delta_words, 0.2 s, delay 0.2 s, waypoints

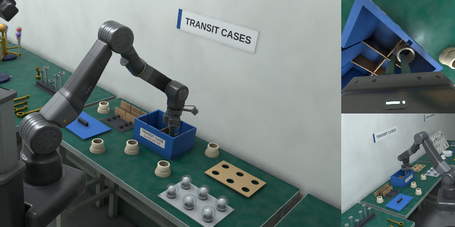R 97 863 1519, -1 100 0, 6 0 -100, 12. Base. Camera 1729, 5 44 90, 99 -11 0

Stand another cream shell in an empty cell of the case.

R right 30 up 70 tipright 1 B500500500
